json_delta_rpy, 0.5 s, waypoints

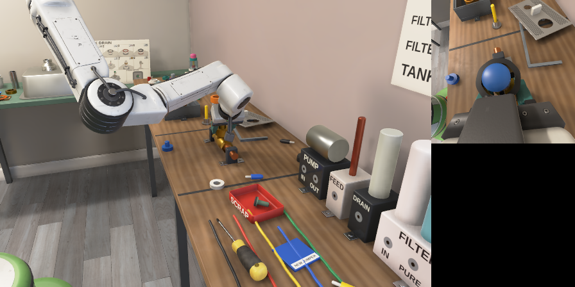R 782 0 82, 10 70 -71, 99 -13 0, 45. Camera 408 -967 497, 31 86 -41, 94 -35 -1

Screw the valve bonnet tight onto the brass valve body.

{"arm": {"position": {"x": 0.6, "y": -1.9, "z": -2.4}, "rotation": {"roll": 0.0, "pitch": 0.0, "yaw": -49.6}, "grip": 0.38}}
